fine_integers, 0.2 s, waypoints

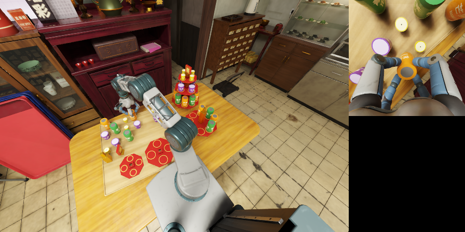R 699 103 845, 0 0 -100, 99 -15 0, 46, tips 0 -32 157, 32 0 157, 0 33 157, -33 0 157. Base. Camera 6 124 1545, 54 -32 -78, -51 -86 0
69864,10267,84542,23816,20470,1,4622,0,-3185,15714,3228,0,15691,0,3337,15746,-3309,0,15743,0,0,0

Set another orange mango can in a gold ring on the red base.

69530,9896,86629,23815,20468,14,3161,0,-2124,15325,1817,0,15197,0,1689,15161,-1752,0,15200,26,0,-3
